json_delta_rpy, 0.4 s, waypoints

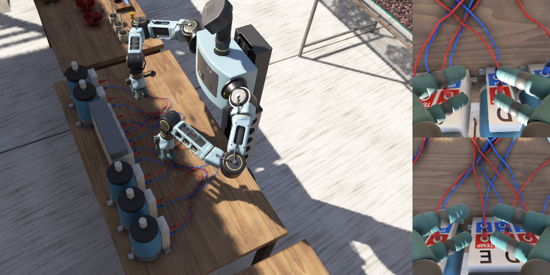R 393 -159 198, 1 1 -100, 0 100 1, 22, tips 19 -20 108, 19 19 108, -19 18 108, -19 -19 108. L 419 184 169, 18 -2 -98, 10 99 0, 30, tips 19 23 109, 19 -23 109, -19 -23 109, -19 23 110. Base. Camera 755 1122 1626, -30 -52 -80, -89 45 5

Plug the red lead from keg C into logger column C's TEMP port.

{"right": {"position": {"x": -8.0, "y": -110.6, "z": 19.3}, "rotation": {"roll": -0.5, "pitch": 0.3, "yaw": 0.0}, "grip": 0.23, "thumb": {"thumb_x": 0.0, "thumb_y": -1.5, "thumb_z": 1.5}, "index": {"index_x": 0.0, "index_y": 2.1, "index_z": 1.6}, "middle": {"middle_x": 0.0, "middle_y": 2.2, "middle_z": 1.6}, "ring": {"ring_x": 0.0, "ring_y": -2.1, "ring_z": 1.6}}, "left": {"position": {"x": 36.1, "y": -76.2, "z": -78.7}, "rotation": {"roll": -1.3, "pitch": -12.2, "yaw": -6.7}, "thumb": {"thumb_x": 0.0, "thumb_y": 0.1, "thumb_z": -0.1}, "index": {"index_x": 0.0, "index_y": -0.1, "index_z": -0.1}, "middle": {"middle_x": 0.0, "middle_y": -0.1, "middle_z": -0.1}, "ring": {"ring_x": 0.0, "ring_y": 0.1, "ring_z": -0.1}}, "base": {"forward": 0.1, "left": 0.0, "turn_left": 0.0}}
